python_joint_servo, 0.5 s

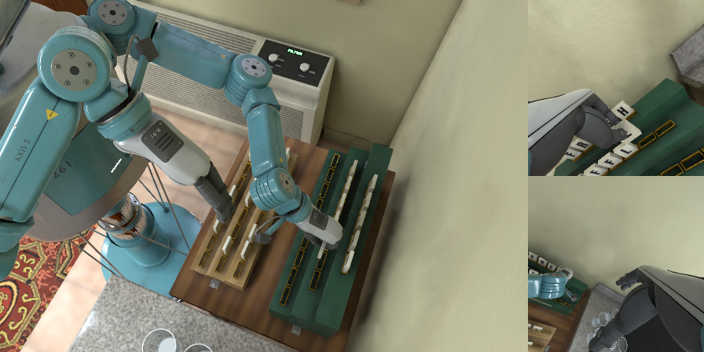R joints 116 -3 -60 70 65 -113 64, 467 38 636, 0 0 -100, 100 0 0, 96, tips 15 -12 123, 21 106 124, 4 106 125. L joints 69 28 -69 80 28 -78 69, 631 197 266, 10 4 -99, -94 -32 -11, 0, tips 15 -38 124, 16 -56 125, 6 -45 64. Torso joints 421. Base. Camera 699 -92 1148, -28 35 -89, 80 60 -2
right.servo_j([2.027, -0.048, -1.047, 1.227, 1.129, -1.967, 1.119])
right.gripper.move(0.096)
right.move_thumb(0.015, -0.012, 0.123)
right.move_index(0.021, 0.106, 0.124)
right.move_middle(0.004, 0.106, 0.125)
left.servo_j([1.208, 0.481, -1.208, 1.389, 0.481, -1.355, 1.205])
left.gripper.move(0.000)
left.move_thumb(0.015, -0.038, 0.124)
left.move_index(0.016, -0.056, 0.125)
left.move_middle(0.006, -0.045, 0.064)
torso.move(0.421)
base.move(0.000, 0.000, 0.000)

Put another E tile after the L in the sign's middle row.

right.servo_j([2.027, -0.048, -1.046, 1.226, 1.130, -1.967, 1.119])
left.servo_j([1.143, 0.430, -1.230, 1.271, 0.407, -1.238, 1.232])
left.move_thumb(0.016, -0.048, 0.121)
left.move_index(0.017, -0.046, 0.122)
left.move_middle(0.006, -0.045, 0.063)
